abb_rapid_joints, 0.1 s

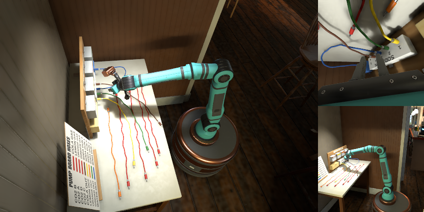R joints 13 8 99 -37 45 60, 803 -270 140, 41 -53 -74, 80 61 0, 27. Camera 907 649 1229, -28 -52 -81, -94 31 12
MoveAbsJ [13.1,7.9,98.7,-37.3,44.6,60.1], vmax, fine, tool0;
g_MoveTo 26.9;

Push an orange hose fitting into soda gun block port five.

MoveAbsJ [9.1,10.2,95.5,-37.6,56.0,71.2], vmax, fine, tool0;
